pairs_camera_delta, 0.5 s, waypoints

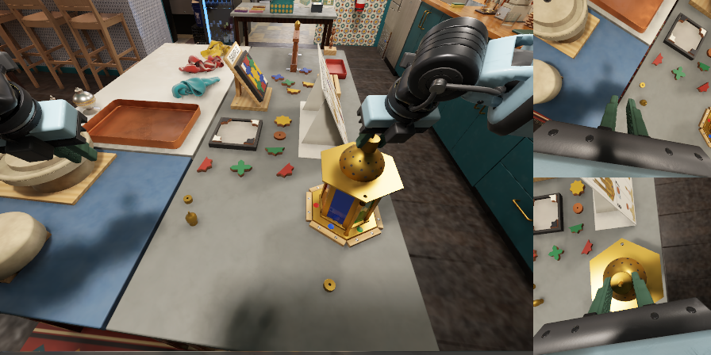R 221 -76 471, 0 32 95, 100 -1 0, 33. L -335 -41 404, -7 31 95, 98 -15 12, 16. Base. Head 0 47. Camera 554, 0 -68 -73

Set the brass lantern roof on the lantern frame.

R: position x=+3 y=+8 z=+10 rotation rx=+0.1 ry=+0.1 rz=-0.1 grip=-10 | L: position x=-1 y=+0 z=+0
